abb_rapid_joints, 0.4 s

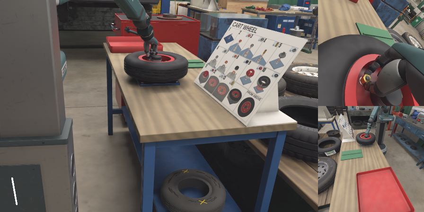R joints 37 65 61 15 9, 673 -442 899, 9 5 -100, 72 -70 3, 1, tips 6 35 123, 19 58 125, 7 44 70. Torso joints 684. Base. Camera -790 -230 1261, 91 -17 -39, -16 -99 5
MoveAbsJ [37.3,64.7,61.0,15.3,8.6], vmax, fine, tool0;
g_MoveTo 0.7;
Set_thumb [6.4,35.3,123.1];
Set_index [19.0,57.9,125.3];
Set_middle [6.6,44.2,70.3];
Set_torso [683.8];
Set_base [0.0,0.0,0.0];

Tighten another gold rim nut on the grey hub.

MoveAbsJ [37.3,64.5,61.4,15.2,8.7], vmax, fine, tool0;
g_MoveTo 9.3;
Set_thumb [14.8,28.7,123.9];
Set_index [14.8,63.5,125.3];
Set_middle [6.6,44.3,70.5];
